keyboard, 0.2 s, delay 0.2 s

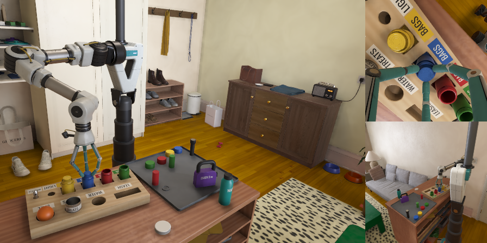R -363 633 989, 2 100 2, 60 -3 80, 31, tips 0 -22 198, 18 11 199, -19 11 200. Base. Camera 738, 3 35 94, 100 -8 0

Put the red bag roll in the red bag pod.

> d15 r13 w6 z12 thumb 0 -7 0 index 7 3 0 middle -6 3 0
